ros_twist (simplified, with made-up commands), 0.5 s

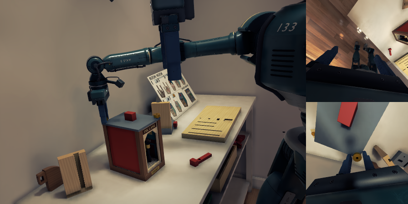R 637 -272 224, -1 0 -100, 0 100 0, 33. L 403 205 470, 0 0 -100, 0 -100 0, 110. Base. Camera 437 653 540, 1 -96 -28, -99 2 -11

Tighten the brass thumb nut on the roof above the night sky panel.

right_twist: {linear: {x: 0.000, y: 0.000, z: 0.000}, angular: {x: 0.00, y: 0.00, z: -0.84}}
right_gripper: {position: 0.000}
left_twist: {linear: {x: 0.000, y: 0.000, z: 0.000}, angular: {x: 0.00, y: 0.00, z: 0.00}}
left_gripper: {position: 0.110}
cmd_vel: {linear: {x: 0.000, y: 0.000}, angular: {z: 0.000}}
